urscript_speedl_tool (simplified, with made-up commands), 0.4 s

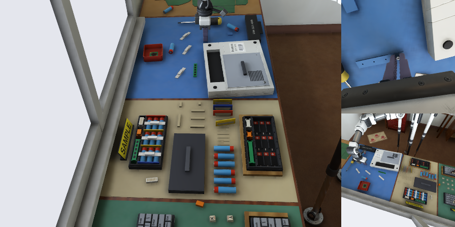R 91 897 1421, 0 100 0, -9 0 -100, 8. Base. Camera 1679, -5 69 72, 100 8 0

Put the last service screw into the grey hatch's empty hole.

speedl(in_tool([0.004, 0.004, -0.044, 0.00, 0.00, -0.17]), a=5)
rq_move(254)
set_base([0.000, 0.000, 0.000])
